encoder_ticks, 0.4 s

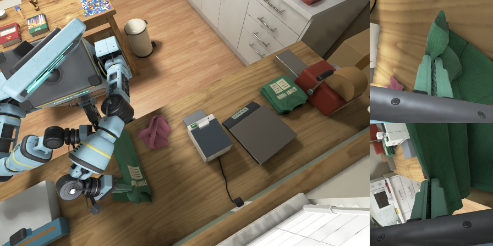R joints 115 26 -76 123 -109 46 -78, 419 105 129, 12 85 -52, 4 -52 -85, 3. L joints 137 -2 -99 48 69 -109 42, 680 123 132, 22 59 -77, 7 -80 -60, 4. Torso joints 279. Base. Camera 840 363 874, -40 10 -91, 39 92 -7
3354,2345,1188,3449,808,2574,1163,3,3604,2028,927,2593,2828,811,2526,4,279,0,0,2048

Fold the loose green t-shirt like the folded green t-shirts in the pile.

3323,2360,1179,3458,783,2551,1154,3,3585,2018,921,2585,2817,816,2531,3,279,0,0,2048
